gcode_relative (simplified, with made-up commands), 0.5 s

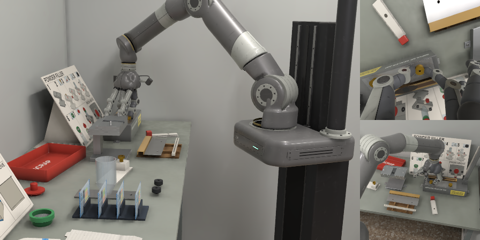R 410 -523 98, 3 4 -100, 68 73 5, 19, tips 0 -23 175, 30 113 165, 0 20 177, -30 113 166. Base. Camera 819 1273 493, -32 -92 -22, -94 33 2

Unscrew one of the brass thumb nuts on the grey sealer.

G91 G1 X-0.6 Y0.1 Z2.5 A-0.1 B0.1 C-6.9 S25.6
M100 (thumb) 0.0 -12.4 3.2
M100 (index) 0.0 6.2 -5.0
M100 (middle) 0.0 17.9 5.4
M100 (ring) 0.0 7.2 -4.6
